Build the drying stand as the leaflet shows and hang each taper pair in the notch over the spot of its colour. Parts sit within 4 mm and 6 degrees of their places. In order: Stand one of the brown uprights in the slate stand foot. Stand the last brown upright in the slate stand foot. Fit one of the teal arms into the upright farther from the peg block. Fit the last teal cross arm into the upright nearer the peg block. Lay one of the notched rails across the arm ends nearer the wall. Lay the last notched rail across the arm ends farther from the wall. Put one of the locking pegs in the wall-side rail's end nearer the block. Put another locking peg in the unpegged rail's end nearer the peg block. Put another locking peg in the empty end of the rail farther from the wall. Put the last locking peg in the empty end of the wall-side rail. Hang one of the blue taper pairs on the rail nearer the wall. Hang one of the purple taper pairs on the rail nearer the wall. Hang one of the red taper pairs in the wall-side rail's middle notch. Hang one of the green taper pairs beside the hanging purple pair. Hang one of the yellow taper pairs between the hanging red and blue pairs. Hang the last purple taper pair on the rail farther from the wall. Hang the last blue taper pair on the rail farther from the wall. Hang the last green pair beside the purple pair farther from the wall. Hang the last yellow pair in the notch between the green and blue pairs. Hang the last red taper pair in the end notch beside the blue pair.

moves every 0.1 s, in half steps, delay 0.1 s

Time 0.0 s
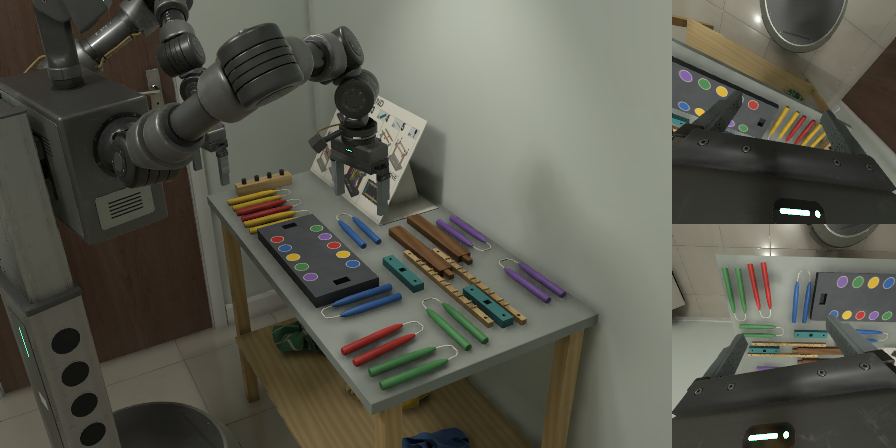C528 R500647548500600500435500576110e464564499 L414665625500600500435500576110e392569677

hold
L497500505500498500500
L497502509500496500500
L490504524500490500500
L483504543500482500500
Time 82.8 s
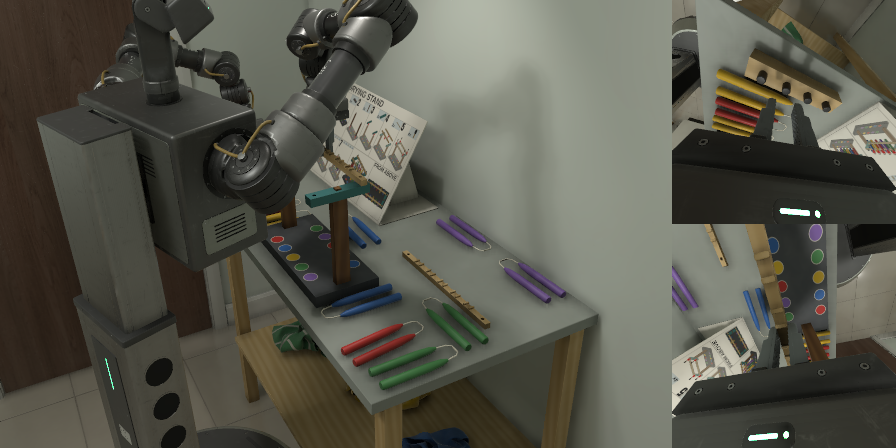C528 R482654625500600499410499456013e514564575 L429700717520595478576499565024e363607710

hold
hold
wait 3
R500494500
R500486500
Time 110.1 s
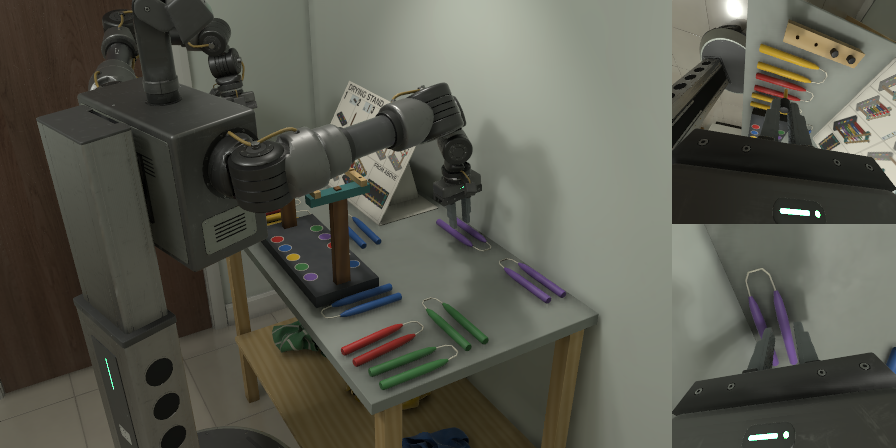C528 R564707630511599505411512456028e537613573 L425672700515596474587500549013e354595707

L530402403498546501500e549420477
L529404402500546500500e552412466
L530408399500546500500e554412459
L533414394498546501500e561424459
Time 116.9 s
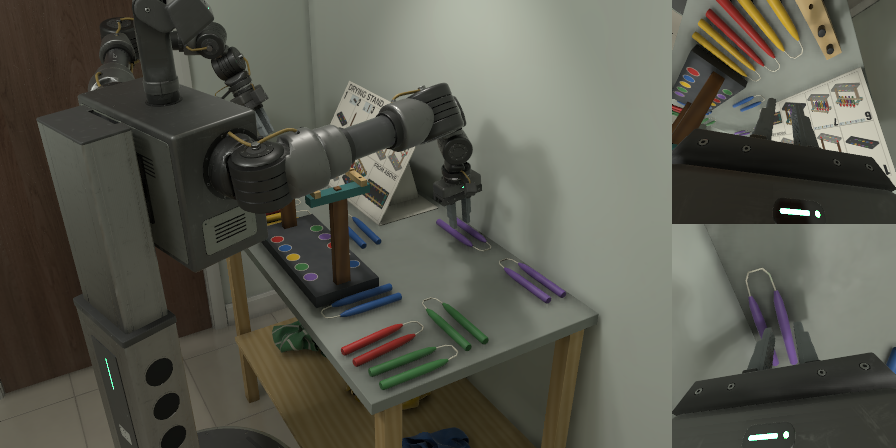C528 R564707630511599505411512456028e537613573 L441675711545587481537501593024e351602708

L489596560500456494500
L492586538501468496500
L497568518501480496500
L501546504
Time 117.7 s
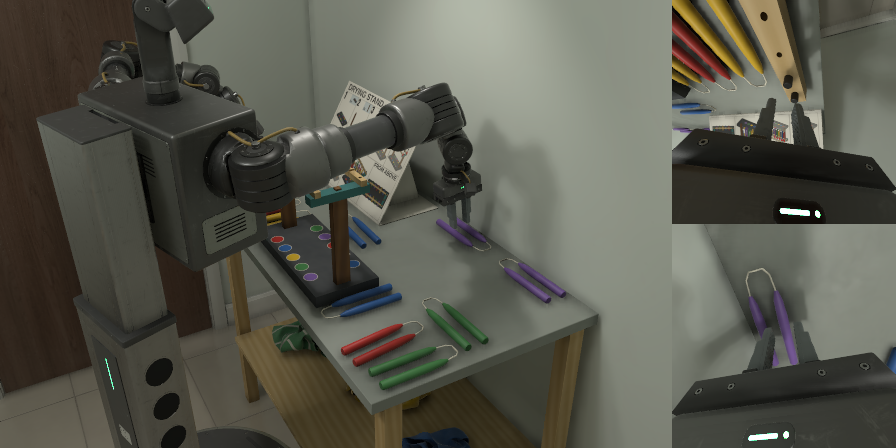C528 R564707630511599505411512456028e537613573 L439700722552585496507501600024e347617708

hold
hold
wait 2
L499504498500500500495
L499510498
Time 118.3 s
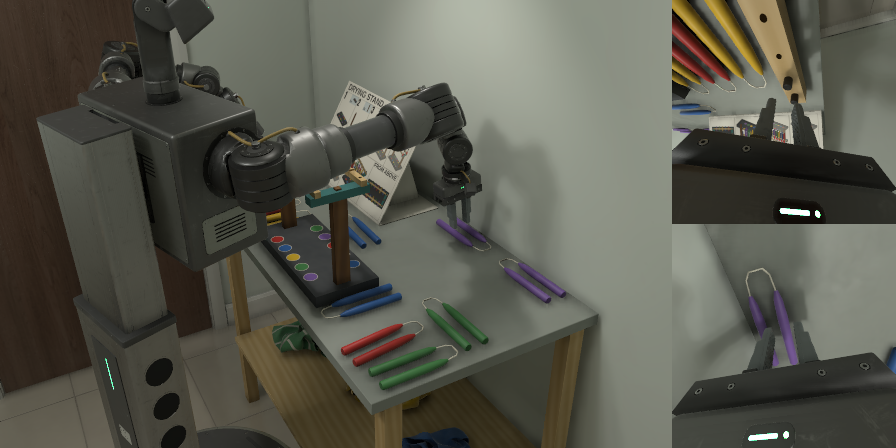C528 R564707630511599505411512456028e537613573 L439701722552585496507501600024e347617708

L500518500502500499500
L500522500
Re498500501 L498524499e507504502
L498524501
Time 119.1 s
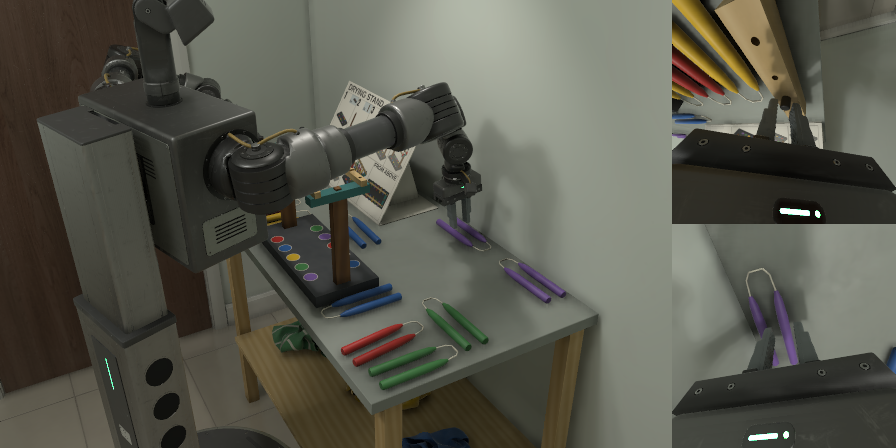C528 R564707630511599505411512456028e537612573 L438709722553585496507500600019e349620709

hold
hold
L500500500501500502482
hold
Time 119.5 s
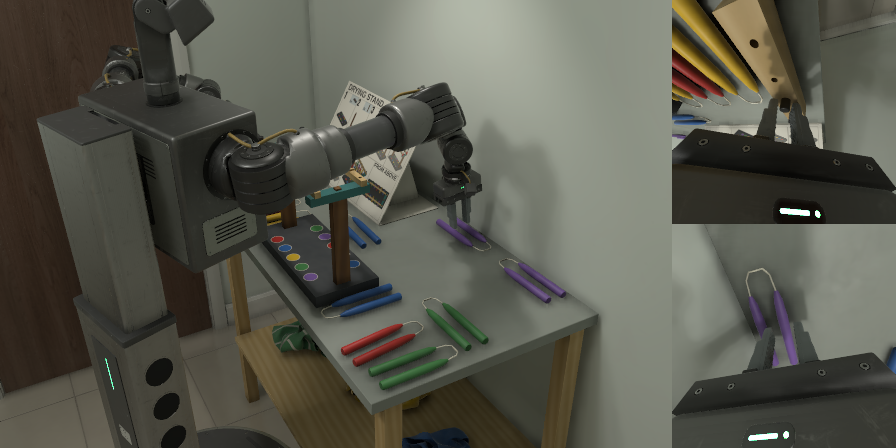C528 R564707630511599505411512456028e537612573 L438710722552585497507500600019e349621709

L500500500500500500500
hold
L500500500
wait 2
L500494500
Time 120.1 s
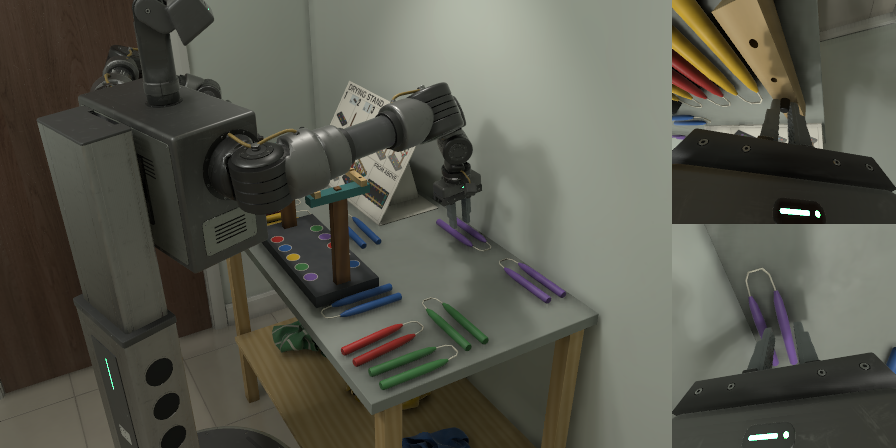C528 R564707630511599505411512456028e537612573 L438710722552585497507500600013e349620709

L500486500
L500474500
L501462498
L501448498
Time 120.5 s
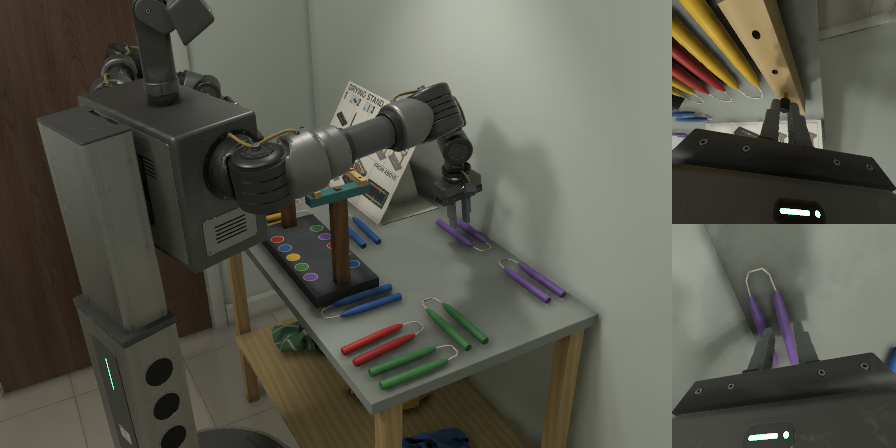C528 R564707630511599505411512456028e537612573 L438706722552585497507500600013e348619709

L501430496500502500500
L501408481500508500500
L504390463500512500500e483450493
L511386440500516500500e496446493
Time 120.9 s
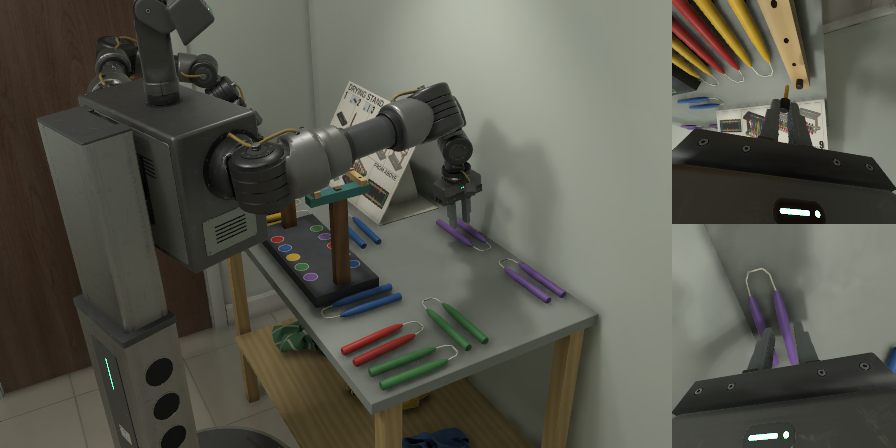C528 R564707630511599505411512456028e537612573 L438689719552585495510499599013e345613707

L518388420498520501500e505450494
L525398403499522502500e516452497
L531406393500524500500e524448497
L535416385498528501500
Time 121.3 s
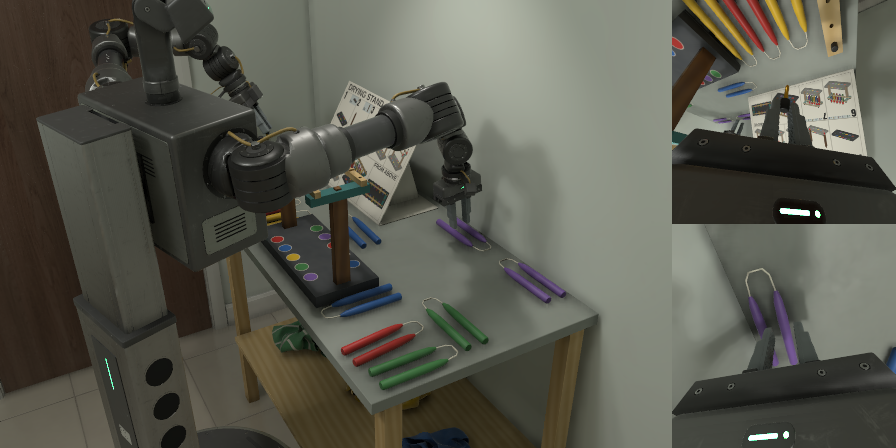C528 R564707630511599505411512456028e537612573 L442665701551585488525499597013e345602706

L538422384498528501500
L542426383498528501500
L546432380498528501500e569440492
L545436378500528500500e575436486
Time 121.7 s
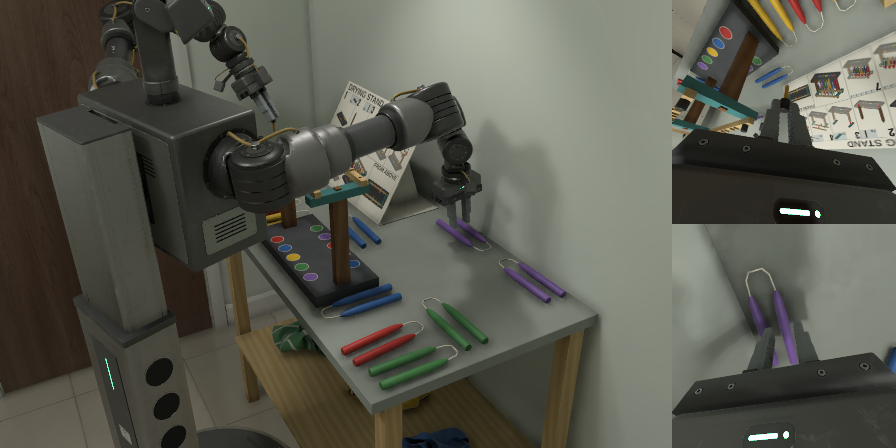C528 R564707630511599505411512456028e537612573 L450649676547585478544500590013e355591706

L544436376500528500500e582440482
L544440374498528501500e585442477
L544446374498528501500e589444469
L543452372498528499500e592450464
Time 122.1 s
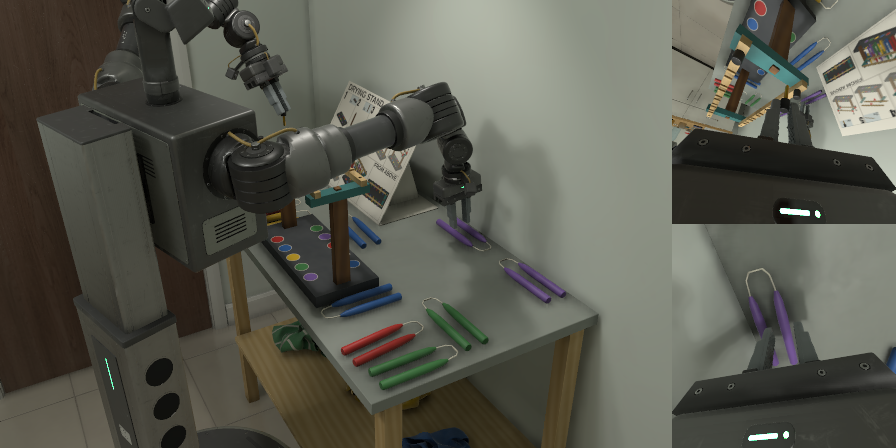C528 R564707630511599505411512456028e537612573 L460635649541586469561500579013e372577701

L543454370498526499500e596452457
L540460369500524500500e597454448
L539466365500524500500e599458439
L537476364498524499500e597466433
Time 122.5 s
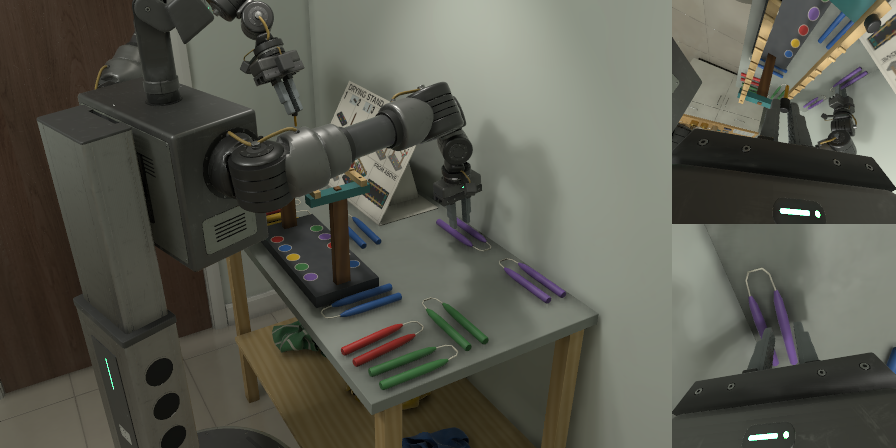C528 R564707630511599505411512456028e537612573 L468626621534586461575500566013e393566691

L532484363498522499500e595472428
L530496364499520498500e595482421
L529510368499518498500e594490416
L522528385498516501500e583504427
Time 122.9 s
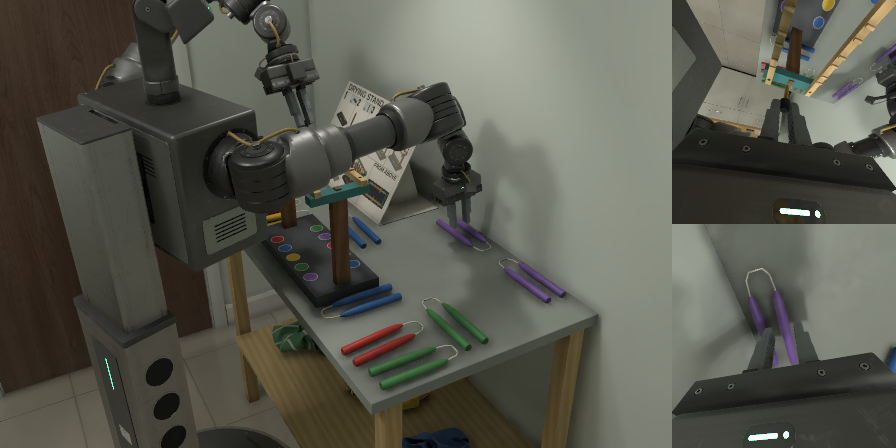C528 R564707630511599505411512456028e537612573 L475624591527586456585500552013e414559674

L515544410498512501500e572516441
L508552443499508498500
L505552474499506498500
L500544492
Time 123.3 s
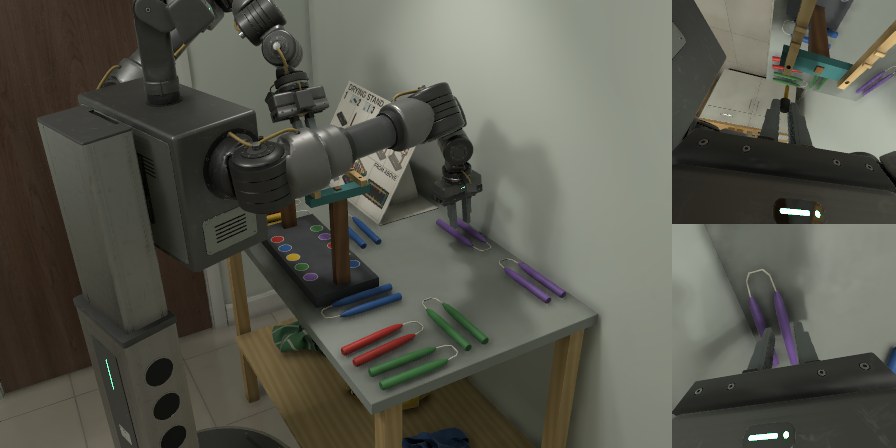C528 R564707630511599506411512456028e537612573 L478634573523586454589500545013e430561660

L499532498
L500520500
L500512500
hold
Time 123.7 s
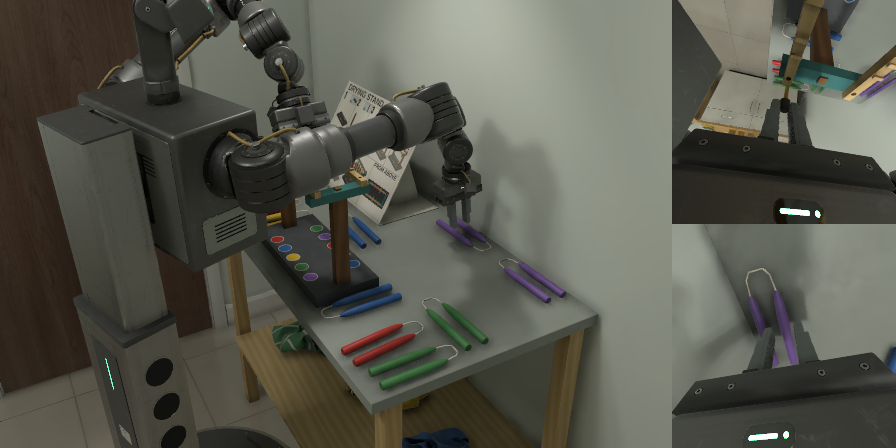C528 R564707630511599505411512456028e537612573 L478640572523585453590500544013e434566660

L499502502
hold
hold
hold
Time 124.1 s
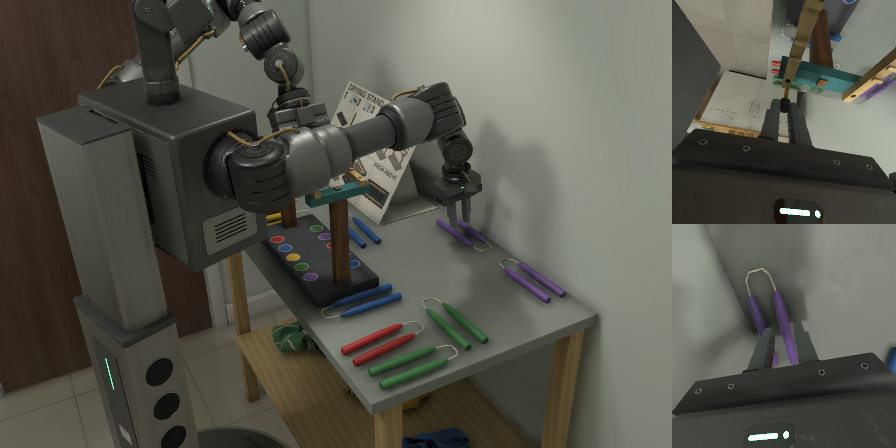C528 R564707630511599505411512456028e537612573 L478640573523585453590500544013e435566660

hold
L500502500
L499506502
L499510502
L498512501
L499512498
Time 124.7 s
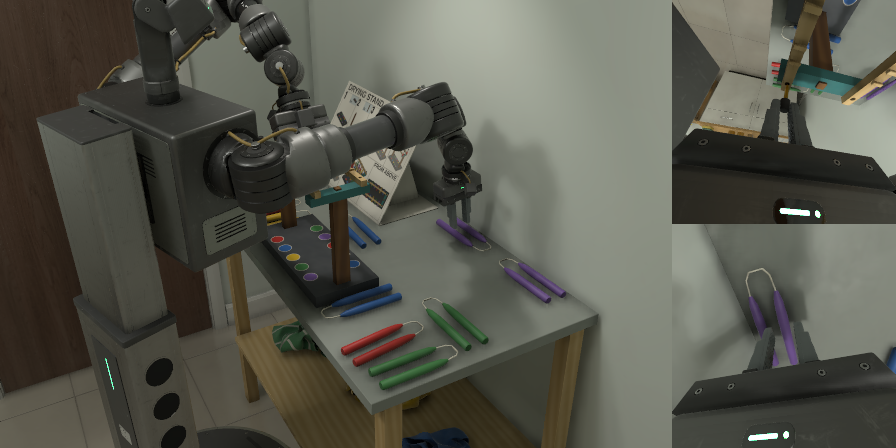C528 R564707630511599505411512456028e537612573 L478642573523585453590500545013e435567661

L499510498
L500510500
L498510501
L498508501
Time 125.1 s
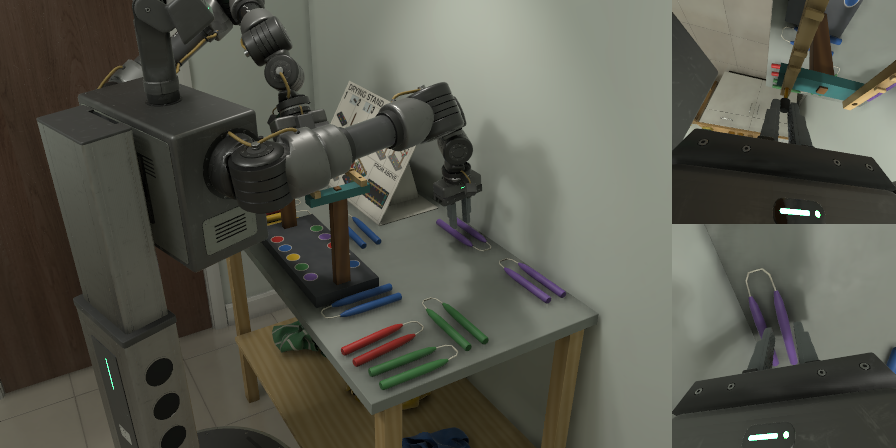C528 R564707630511599505411512456028e537612573 L478644573523585453590500544013e436569661

L500508500
L499510498
L499512498
L500512500
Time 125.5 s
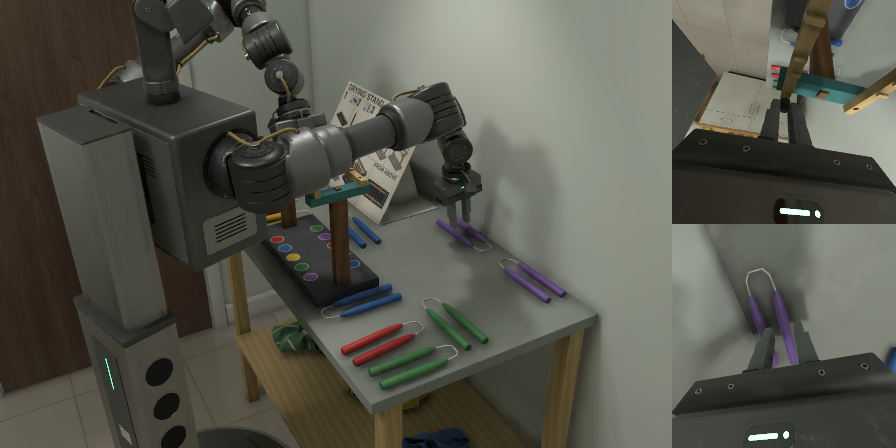C528 R564707630511599505411512456028e537612573 L477647573523585453590500545013e437570661

L500510500e501502502
L500510500e501500502
L500510500
hold
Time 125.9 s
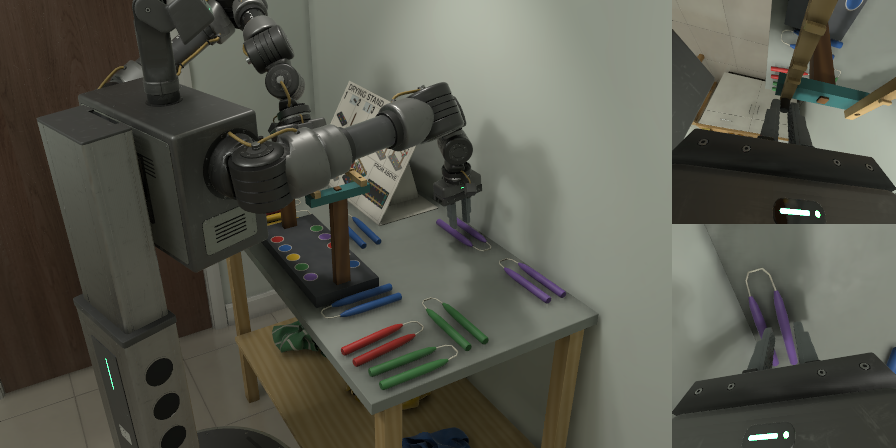C528 R564707630511599505411512456028e537612573 L478649573523585453590500544013e438571660

L498502501
hold
hold
L500502500500500500515
hold
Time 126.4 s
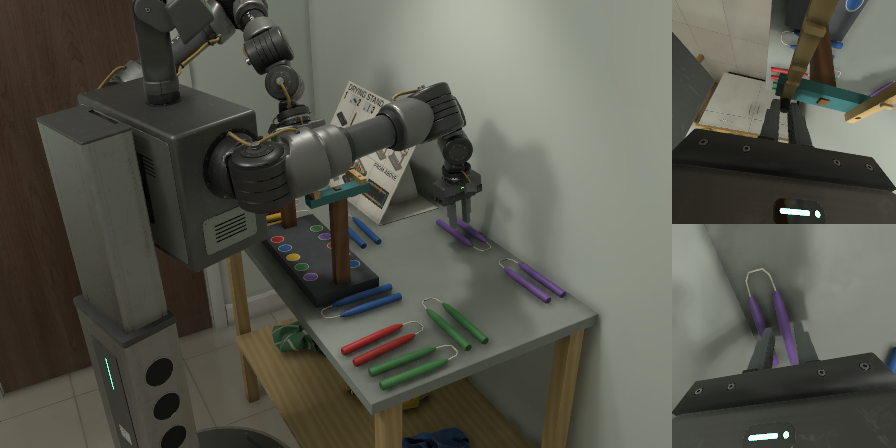C528 R564707630511599505411512456028e537612573 L477649573523585453590500544013e438571660

L500500500
hold
hold
hold
L499494502
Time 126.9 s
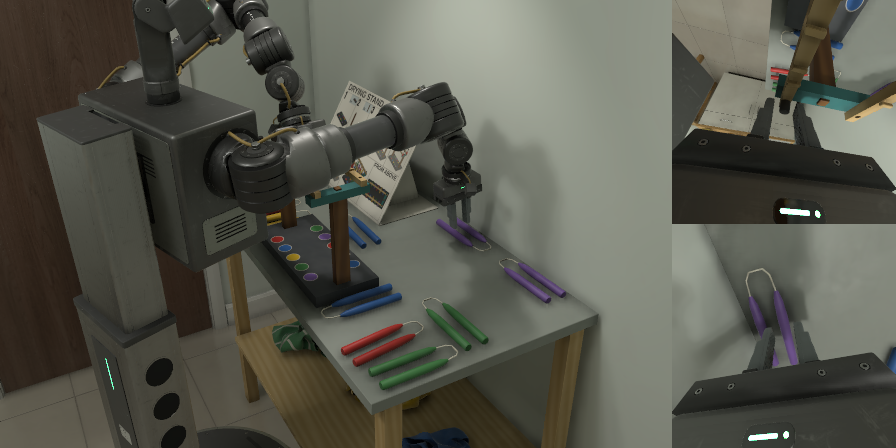C528 R564707630511599505411512456028e537612573 L477650573523585453590500544028e438571660

L497488505
L493480512
L491470519
L486460529500498500500
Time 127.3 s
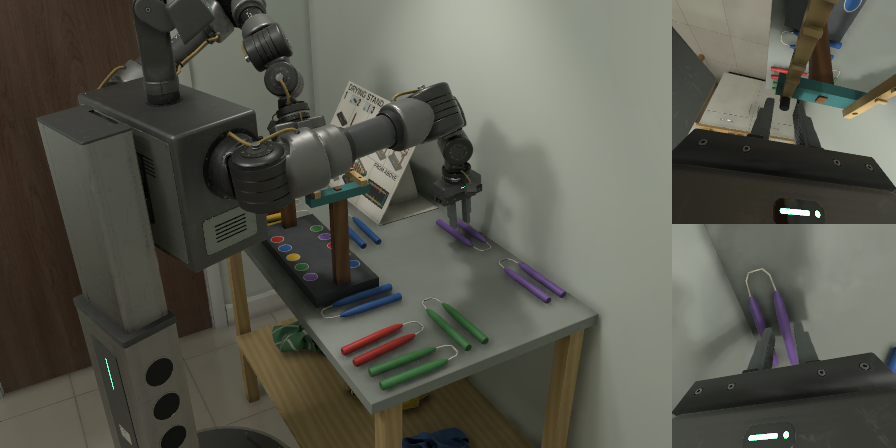C528 R564707630511599505411512456028e537612573 L477647574523585453590500545028e436570662

L480454544500496500500
L470458574498490501500e426478560
L460466604498486501496
L456482624500482500500
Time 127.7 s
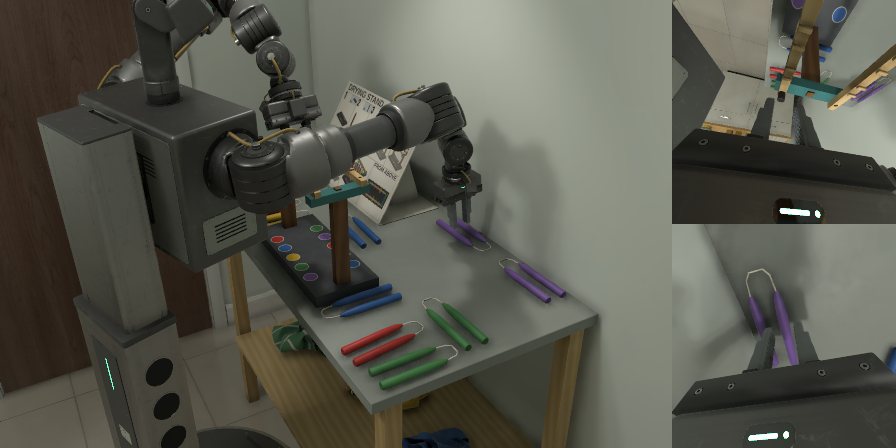C528 R564707630511599506411512456028e537612573 L473638584525585454588500548028e425565671

L458496632500480500500
L463508634500478500500e387524576
L465516634501478502500
L467520633501476502500
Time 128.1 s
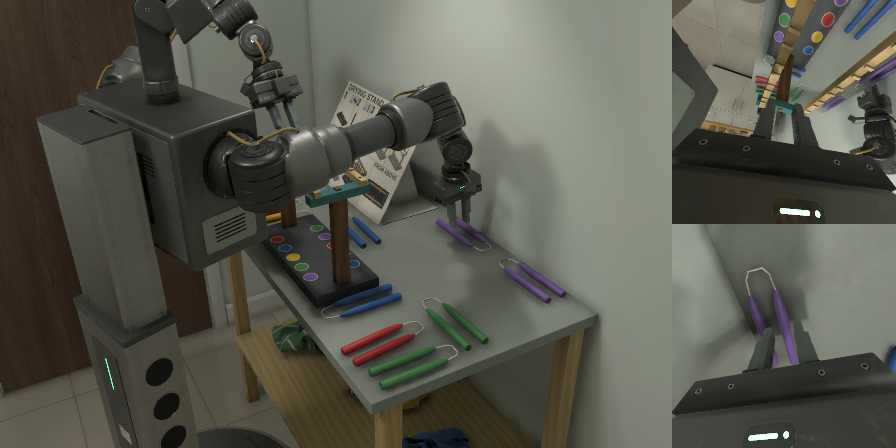C528 R564707630511599505411512456028e537612573 L464636613532585458580500561024e401568690

L470524636501474502500
L474530635502472501500e403542537
L476534637502470501500e408542527
L479538633502472499500e417546523
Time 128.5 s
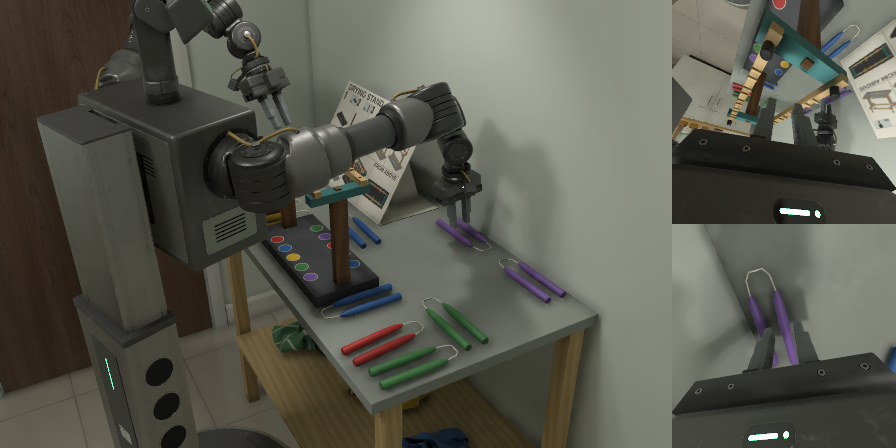C528 R564707630511599505411512456028e537612573 L458641642539585464567501575024e378578701

L481540631500472500500e426548518
L481544633501470502500e439546514
L484550634502470501500e449544511
L486554629502472499500e461542508
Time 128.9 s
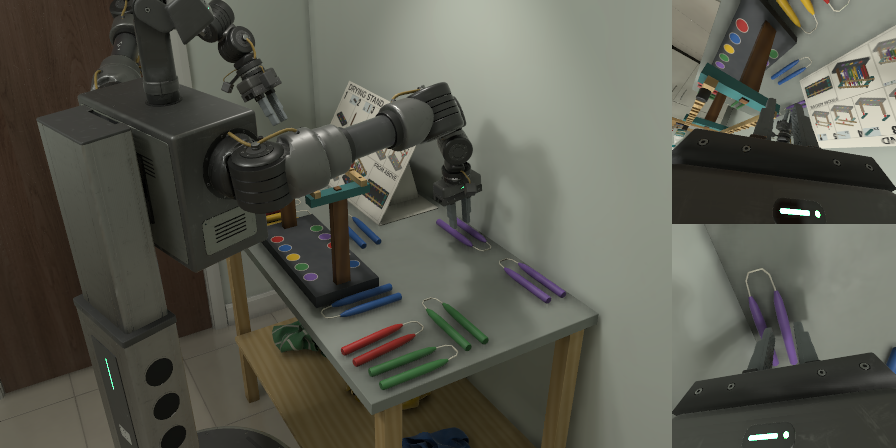C528 R564707630511599505411512456028e537612573 L454650671546585473549501587024e361589706

L486560627502472499500e468540505
L487566623502472501500
L488574620502472501500
L488582612502474499500
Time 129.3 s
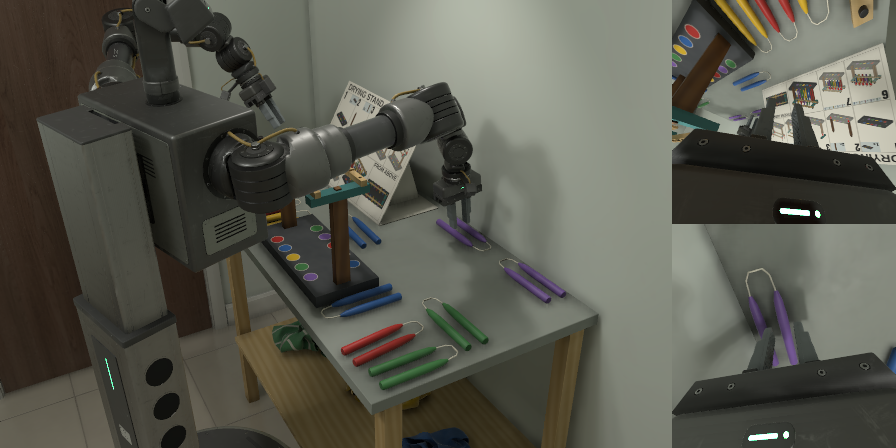C528 R564707630511599505411512456028e537612573 L451663699550585484530501595024e354598707

L487594604500476500500
L490602586500480500500
L494602564502484499500e517544507
L499586538502488499500
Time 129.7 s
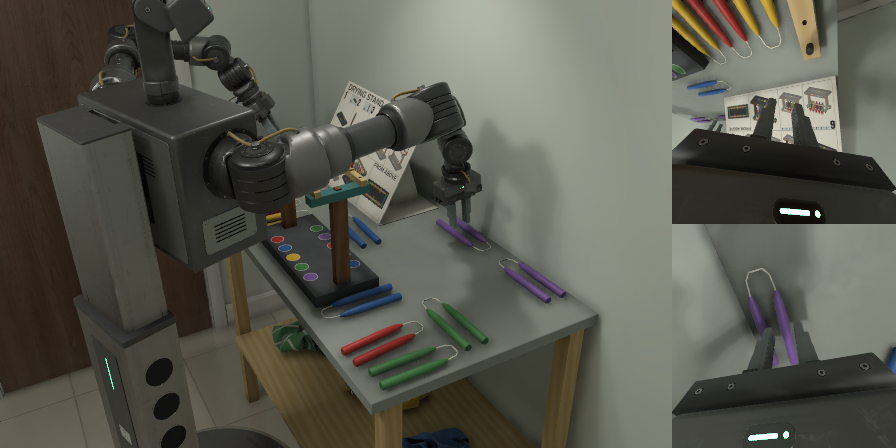C528 R564707630511599505411512456028e537612573 L448683721552585492513502599024e354608709

L501568516502492499500
L501548504
L500532500
L502518499
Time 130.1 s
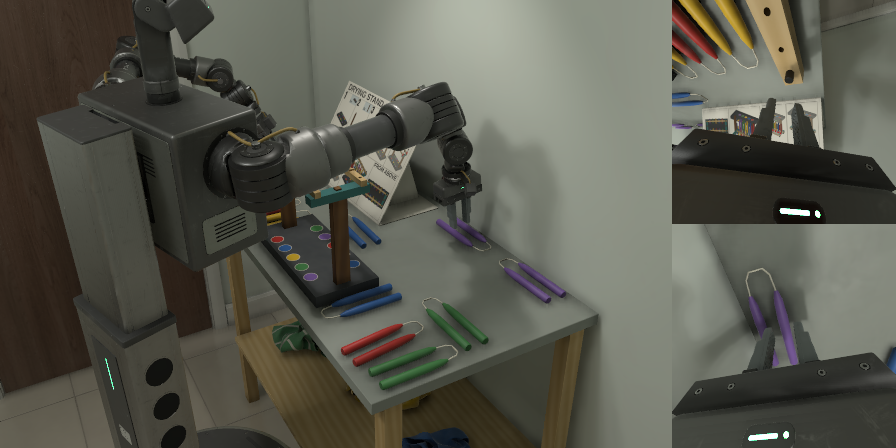C528 R564707630511599505411512456028e537612573 L447698726552585495507501600024e356615710

L502510499
L500504500
hold
L500500500
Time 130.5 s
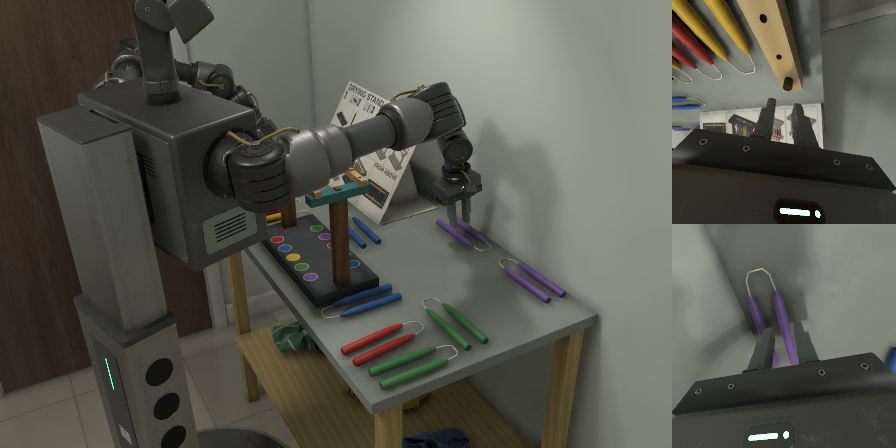C528 R564707630511599505411512456028e537612573 L448701726552585496507501600024e357617710

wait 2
L500502500500500500495
L500508500
L499516498502500499500
L498522499
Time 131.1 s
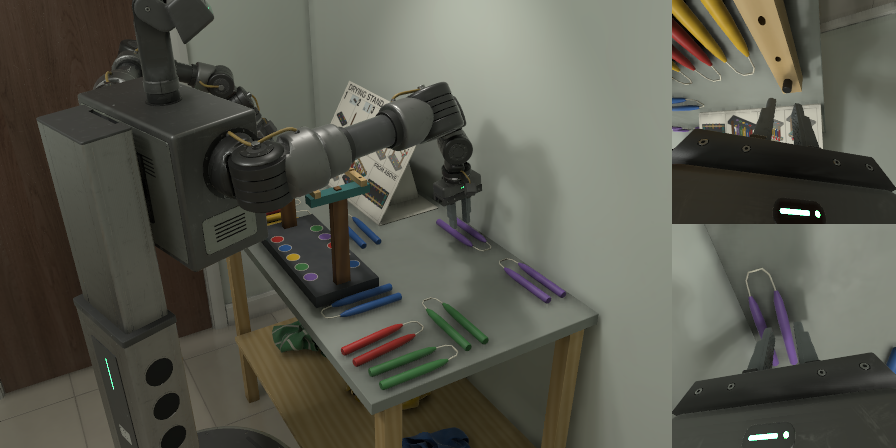C528 R564707630511599505411512456028e537612573 L448702727552585496507501600019e357617710

L498526499
L500524500
L500520500
L500516500
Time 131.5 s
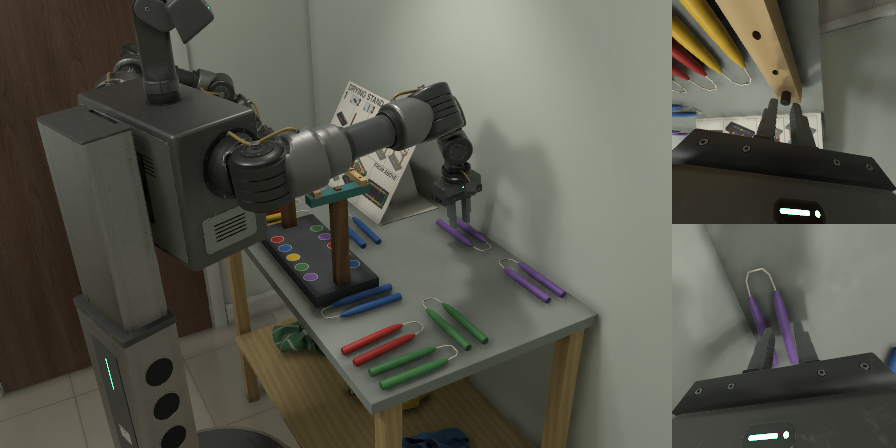C528 R564707630511599505411512456028e537612573 L447708726552585496507500600019e358620710

L500512500
hold
L500502500
L500500500500500500481
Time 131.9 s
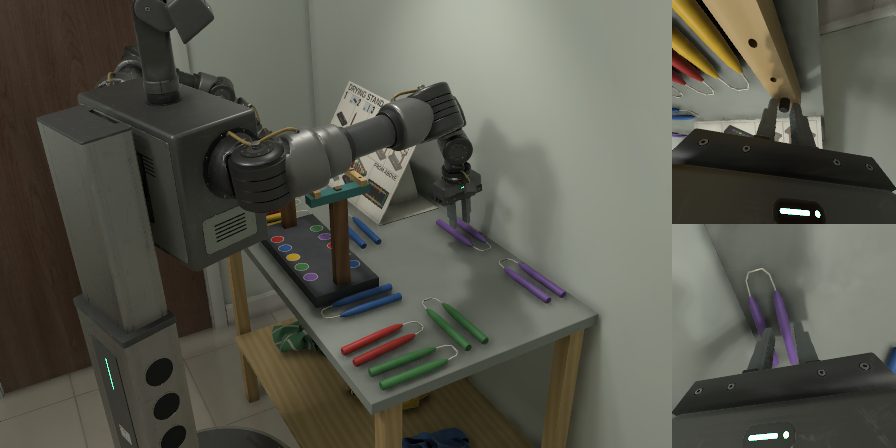C528 R564707630511599505411512456028e537612573 L447710727552585496507500600019e358622710

hold
hold
hold
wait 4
L499494498
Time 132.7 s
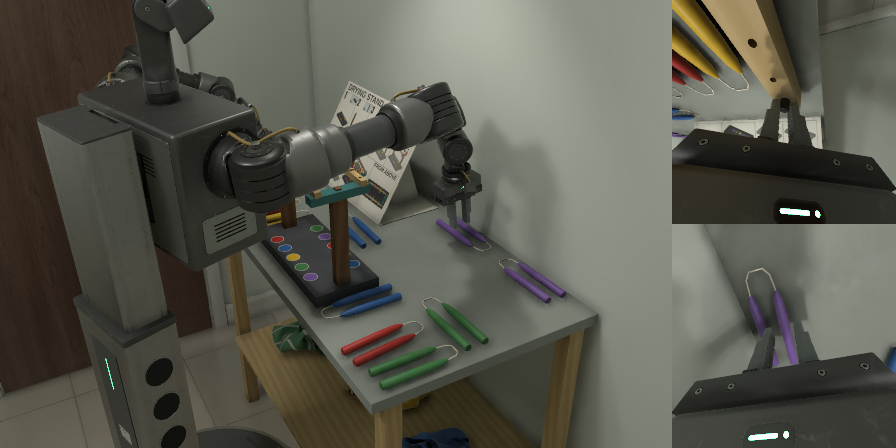C528 R564707630511599505411512456028e537612573 L447710727552585496507500600013e358622710

L499486498
L500472500e496480501
L500458500
L501442498
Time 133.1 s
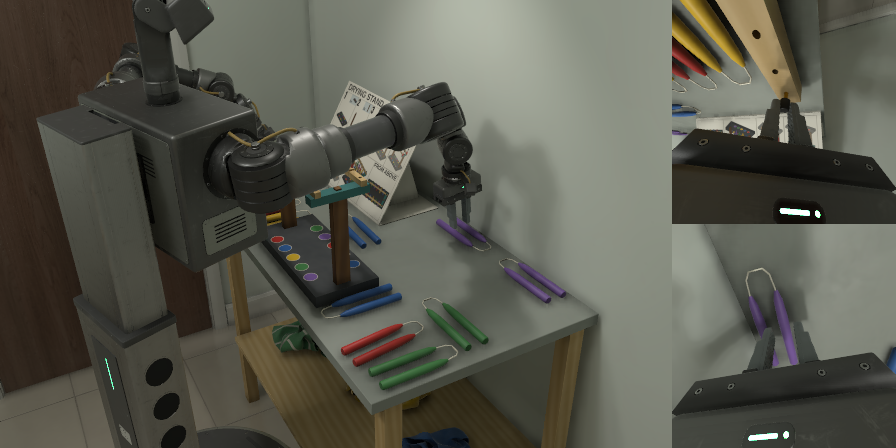C528 R564707630511599505411512456028e537612573 L447705727553585496507500600013e358620710

L503428491501504502500
L511408474500510500500
L524392453500514500500e499446496
L536392426500518500500e513440496
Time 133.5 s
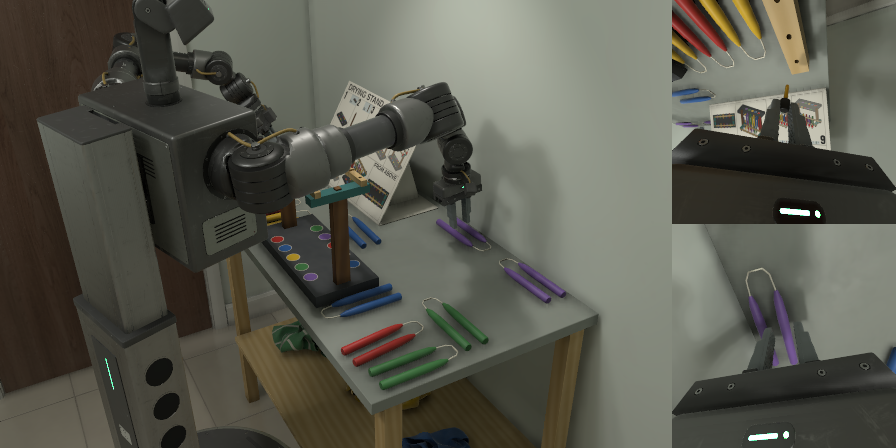C528 R564707630511599505411512456028e537612573 L449688723552585494511500599013e355612710

L548398408500524500500
L555408396499528502500
L557418391499528502500
L560424388500530500500e564446491
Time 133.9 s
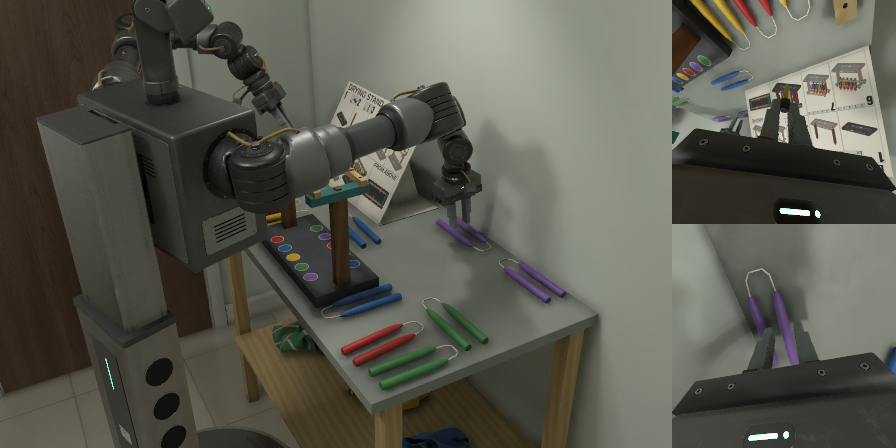C528 R564707630511599505411512456028e537612573 L459666702550585485529500596013e361600709

L560428388499532498500e569444486
L560428386498534501500
L559428384498534501500
L559432382500534500500
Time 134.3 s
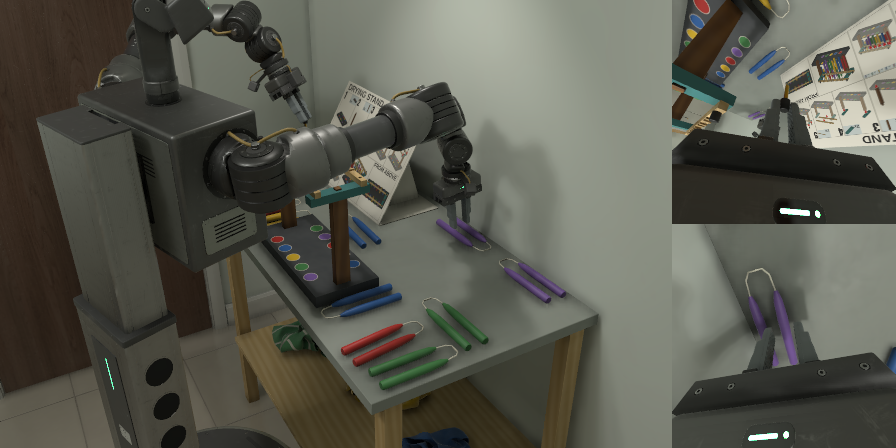C528 R564707630511599505411512456028e537612573 L472651677545585474551500586013e376588706

L557434383500532500500e581452465
L552438382498532499500e582452459
L551440378498532499500e582456453
L550448374500530500500e586460445
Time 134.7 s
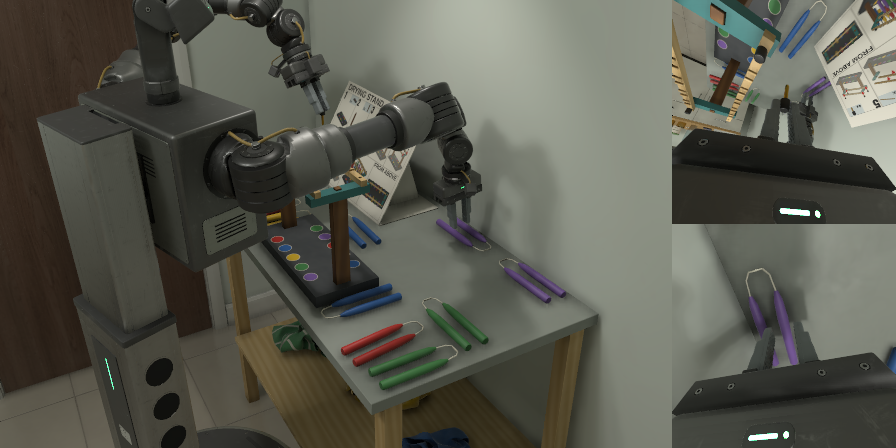C528 R564707630511599505411512456028e537612573 L483637651537585463571500571013e394578698

L547454371500528500500e586464439
L545460365500526500500e584468433
L545470363499524498500e585476427
L542484360499522498500e583484423
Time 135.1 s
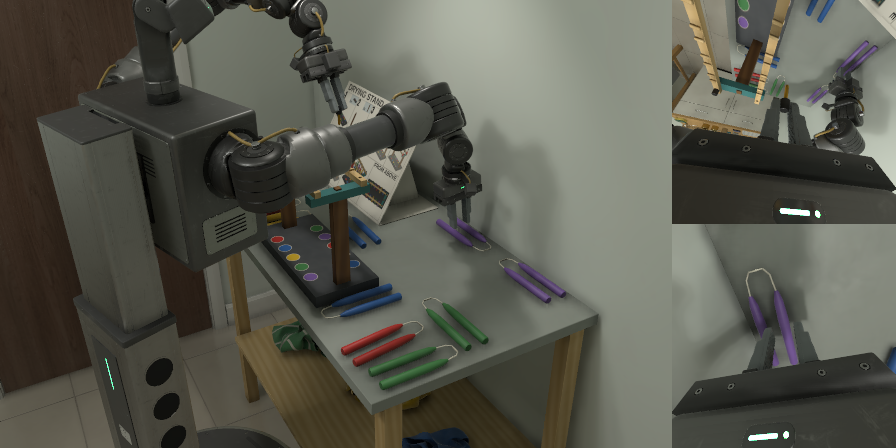C528 R564707630511599505411512456028e537612573 L493627622528586457584500554013e413569684

L537498364498518501500
L533518373500510500500
L527534388499504498500
L517546424
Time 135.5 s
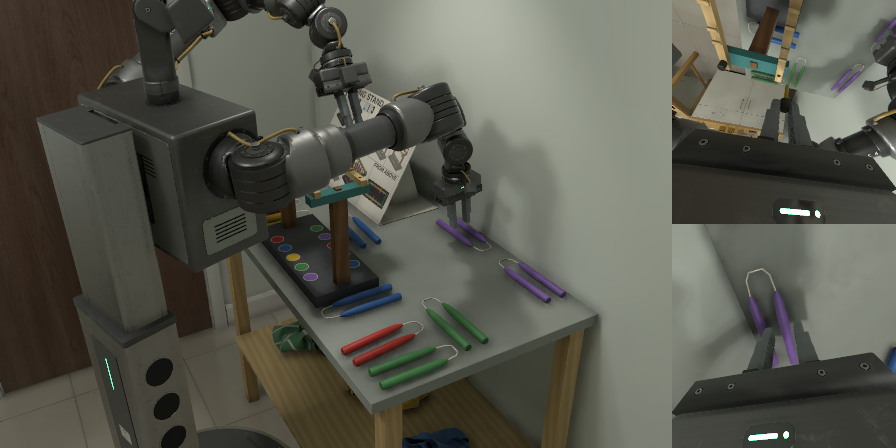C528 R564707630511599505411512456028e537612573 L501629593523586454589500545013e431567666

L509548460
L502542487
L499532498500500500500
L498522501
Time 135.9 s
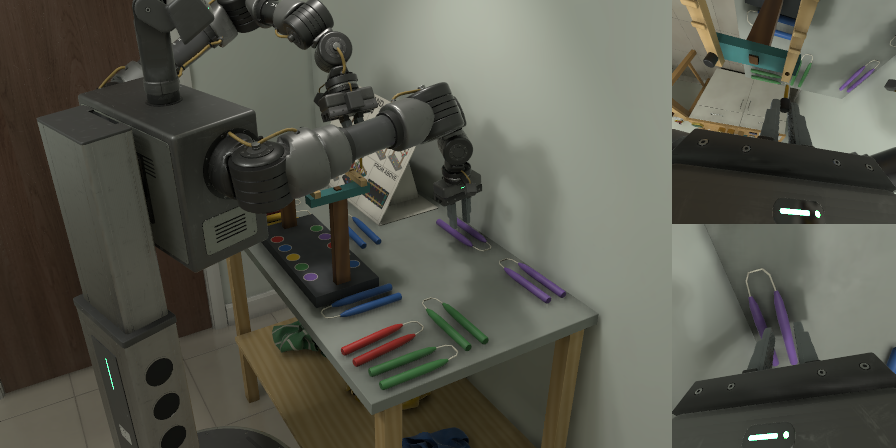C528 R564707630511599505411512456028e537612573 L503638585523585453590500545013e439573660

L500514500e501502502
hold
hold
hold
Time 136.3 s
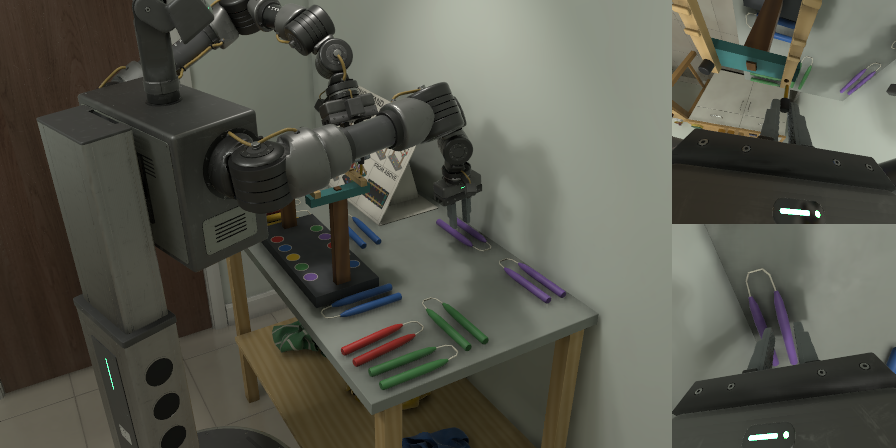C528 R564707630511599505411512456028e537612573 L503641585523586454590500544013e440575661

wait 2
L498500501
L496502501
L494504500498500499500
L496506499
